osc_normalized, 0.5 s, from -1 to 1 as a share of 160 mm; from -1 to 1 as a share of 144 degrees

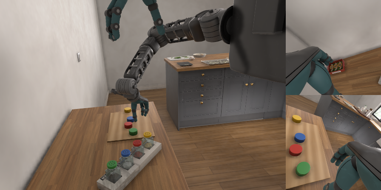R 286 -484 141, 1 1 -100, -86 -51 -1, 59, tips 15 10 125, 24 84 126, 6 83 125, -10 40 66. L 454 -59 574, 0 0 -100, -100 0 0, 96, tips 15 12 123, 21 -106 124, 4 -106 125, -13 -107 122. Base. Camera 639 349 591, -39 -85 -35, -90 43 -6

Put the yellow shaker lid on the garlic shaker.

[-0.127, -0.767, -0.109, 0.000, 0.002, 0.060, -0.28, 0.000, 0.000, 0.000, 0.000, 0.000, 0.000, 0.000, 0.000, 0.000, 0.000, 0.000, 0.000, 0.000, 0.000, 0.000, 0.000, 0.000, 0.000, -1.00, 0.000, 0.000, 0.000, 0.000, 0.000, 0.000, 0.000, 0.000, 0.000, 0.000, 0.000, 0.000, 0.000, 0.000, 0.000]
